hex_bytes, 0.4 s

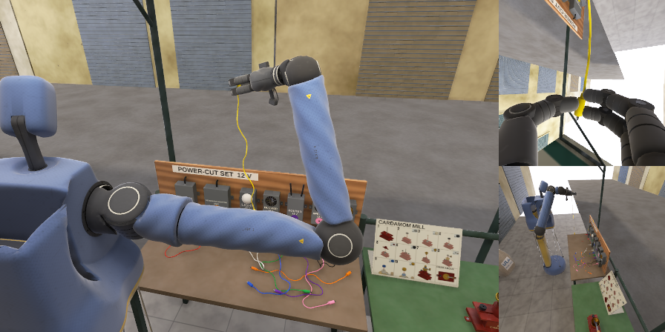R -43 229 1055, -69 30 66, -69 0 -73, 5, tips 0 -16 158, 15 11 160, -15 11 160. Base. Camera 1197, -1 46 89, 100 1 0

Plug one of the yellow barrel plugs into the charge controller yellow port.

9079D1C6A75A9347C0FFF800800800800800800800800800800800800
